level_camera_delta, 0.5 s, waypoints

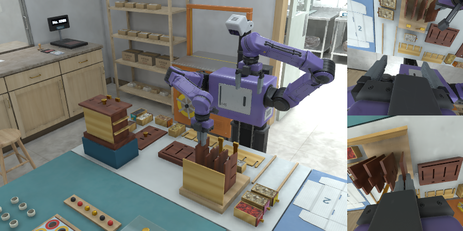R 107 781 1293, 0 100 0, -79 0 61, 8. L 323 553 1378, 0 100 0, -80 0 60, 94. Base. Camera 1009, -1 44 90, 100 3 0

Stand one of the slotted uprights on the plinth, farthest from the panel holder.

R395496671500500500493 L499500501500500500500 B500500500
